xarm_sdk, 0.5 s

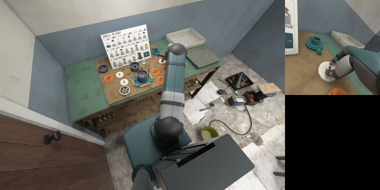R 699 -398 40, 32 8 -94, 59 -79 14, 9, tips 16 28 124, 16 59 125, 6 45 64. Base. Head -24 60. Camera 1 145 797, 46 -21 -86, -41 -91 0
arm.set_servo_cartesian([699.0, -398.1, 39.7, 171.7, -17.6, 39.3])
arm.set_gripper_position(76)
arm.move_thumb(15.6, 28.3, 124.1)
arm.move_index(15.9, 59.2, 124.7)
arm.move_middle(6.5, 44.6, 64.4)
base.move(0.0, 0.0, 0.0)
head.move(-24.4, 59.7)

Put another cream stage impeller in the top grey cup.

arm.set_servo_cartesian([677.5, -343.8, 107.7, 171.5, -17.7, 42.1])
arm.set_gripper_position(0)
arm.move_thumb(15.2, 33.6, 123.0)
arm.move_index(16.4, 54.7, 123.6)
arm.move_middle(6.4, 44.7, 64.4)
base.move(0.1, 0.0, 0.0)
